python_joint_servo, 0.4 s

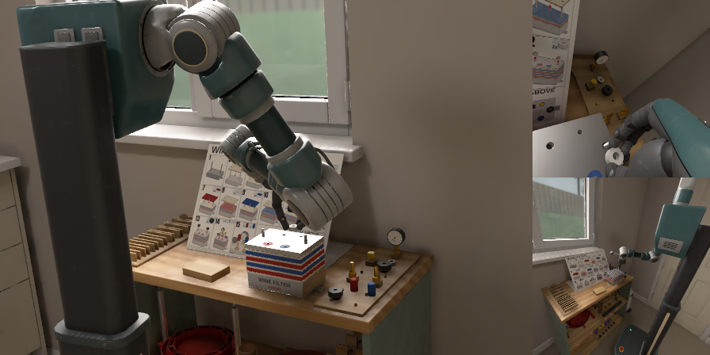R joints 13 29 -45 112 -6 -111 103, 417 -168 164, 0 0 -100, 46 -89 0, 15, tips 15 30 125, 24 59 126, 7 60 125, -10 42 57, -22 41 52. Torso joints 878. Base. Camera -971 -699 701, 89 38 -27, 37 -93 -7
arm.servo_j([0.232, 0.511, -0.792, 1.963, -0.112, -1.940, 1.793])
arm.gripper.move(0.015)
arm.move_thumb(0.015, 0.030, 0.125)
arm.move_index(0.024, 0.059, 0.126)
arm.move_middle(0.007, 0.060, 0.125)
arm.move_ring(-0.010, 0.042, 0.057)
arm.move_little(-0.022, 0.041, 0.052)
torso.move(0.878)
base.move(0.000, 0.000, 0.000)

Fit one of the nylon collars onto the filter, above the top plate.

arm.servo_j([0.357, 0.292, -0.891, 1.779, -0.177, -1.983, 1.792])
arm.gripper.move(0.000)
arm.move_thumb(0.015, 0.039, 0.122)
arm.move_index(0.023, 0.054, 0.124)
arm.move_middle(0.006, 0.056, 0.123)
arm.move_ring(-0.011, 0.042, 0.057)
arm.move_little(-0.021, 0.041, 0.052)
